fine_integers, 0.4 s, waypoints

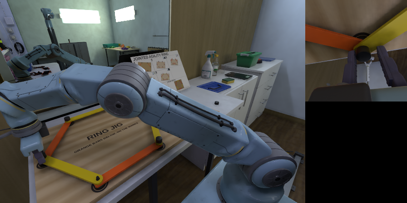R 530 477 54, 0 0 -100, -100 0 0, 34. Base. Camera 25 400 399, 70 -56 -44, -63 -77 -3
53002,47705,5449,22214,-22204,-29,3360,0,0,0

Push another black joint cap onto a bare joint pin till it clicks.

53398,47667,7645,22201,-22317,-142,3360,-3,5,0
